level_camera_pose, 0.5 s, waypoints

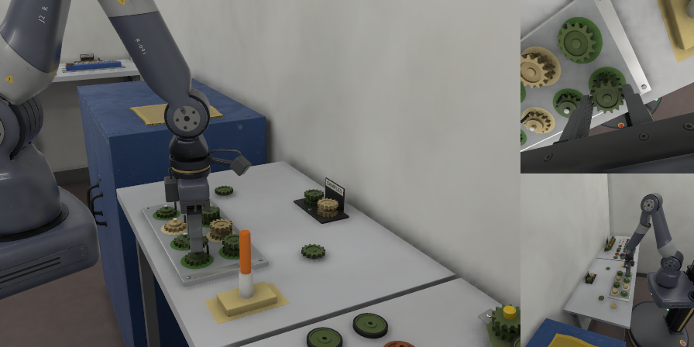R -119 420 790, -1 100 0, 20 0 -98, 42. Base. Camera 1275, 0 36 93, 100 1 0
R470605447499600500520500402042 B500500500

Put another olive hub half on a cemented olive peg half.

R470607448499600500520500402032
